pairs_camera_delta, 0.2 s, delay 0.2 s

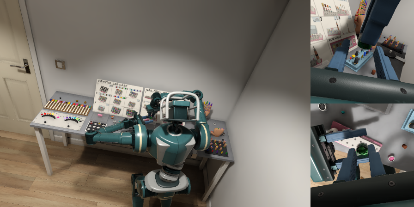R -33 99 1699, -21 69 70, 89 -17 43, 21. L -39 126 1724, 90 -15 41, 41 62 -67, 44. Base. Camera 1369, 16 -76 -63

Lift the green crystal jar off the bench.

R: position x=-1 y=+6 z=+5 rotation rx=+0.4 ry=+0.1 rz=+0.0 grip=-21 | base forward=+0 left=+0 turn_left=+0.0
